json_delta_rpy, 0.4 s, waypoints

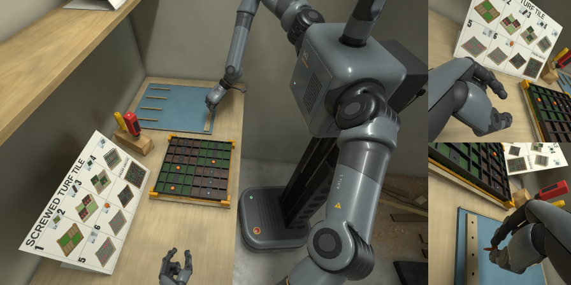R 421 -303 958, 28 -19 -94, 70 71 6, 0, tips 17 36 123, 24 57 124, 6 45 63, -14 43 56. L 543 404 1009, -16 -90 -40, -98 10 18, 11, tips 17 -27 123, 25 -65 125, 6 -44 75, -13 -40 67. Base. Camera 448 561 1726, -3 -63 -77, -100 5 0

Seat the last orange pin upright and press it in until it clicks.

{"right": {"position": {"x": -7.5, "y": -113.9, "z": 2.9}, "rotation": {"roll": -8.2, "pitch": -24.5, "yaw": -9.4}, "thumb": {"thumb_x": 2.3, "thumb_y": 10.2, "thumb_z": -3.2}, "index": {"index_x": -1.0, "index_y": -9.2, "index_z": -3.5}, "middle": {"middle_x": 0.0, "middle_y": 0.0, "middle_z": -0.1}, "ring": {"ring_x": 0.1, "ring_y": 0.0, "ring_z": -0.1}}, "left": {"position": {"x": -0.1, "y": -0.6, "z": -0.2}, "thumb": {"thumb_x": -0.5, "thumb_y": 0.8, "thumb_z": -0.2}, "index": {"index_x": 0.2, "index_y": -0.5, "index_z": -0.1}, "middle": {"middle_x": 0.0, "middle_y": 0.0, "middle_z": -0.7}, "ring": {"ring_x": 0.0, "ring_y": 0.0, "ring_z": 0.1}}}
